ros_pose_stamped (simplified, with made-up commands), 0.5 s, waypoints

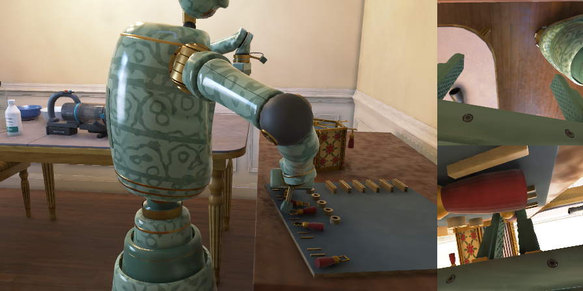R 355 -140 30, 18 81 -55, -98 22 0, 17. L 341 392 241, 1 0 -100, -50 -87 0, 110. Base. Camera -28 -1171 435, 17 95 -25, 98 -17 1
right_pose: {position: {x: 0.3552, y: -0.1401, z: 0.0302}, orientation: {x: -0.552, y: 0.688, z: 0.297, w: 0.367}}
right_gripper: {position: 0.0169}
left_pose: {position: {x: 0.3413, y: 0.3923, z: 0.2410}, orientation: {x: 0.966, y: -0.258, z: 0.004, w: 0.001}}
left_gripper: {position: 0.1100}
base: {forward: 0.0000, left: 0.0000, turn_left: 0.000}

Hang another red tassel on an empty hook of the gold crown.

right_pose: {position: {x: 0.3554, y: -0.1402, z: 0.0429}, orientation: {x: -0.552, y: 0.688, z: 0.297, w: 0.367}}
right_gripper: {position: 0.0118}
base: {forward: 0.0000, left: 0.0002, turn_left: 0.000}
